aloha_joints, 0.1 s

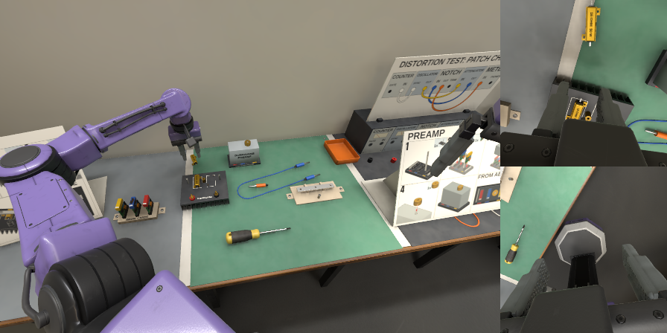R joints 146 23 59 83 101 117 -172, 477 -107 385, 0 0 -100, 0 -100 0, 94. L joints 146 90 34 95 -60 -105 91, 447 545 109, 5 5 -100, 79 -61 1, 38. Torso joints 727. Base. Head 36 46. Camera 115 47 623, 56 41 -72, 59 -81 0
[2.540, 1.564, 0.587, 1.658, -1.044, -1.827, 1.583, 0.40, 2.551, 0.402, 1.023, 1.442, 1.757, 2.035, -3.001, 1.00, 0.727, 0.000, 0.000, 0.000, 0.627, 0.799]

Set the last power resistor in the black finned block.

[2.416, 1.397, 0.540, 1.428, -1.098, -1.509, 1.458, 0.40, 2.551, 0.401, 1.022, 1.440, 1.757, 2.036, -3.002, 1.00, 0.727, 0.000, 0.000, 0.000, 0.626, 0.799]
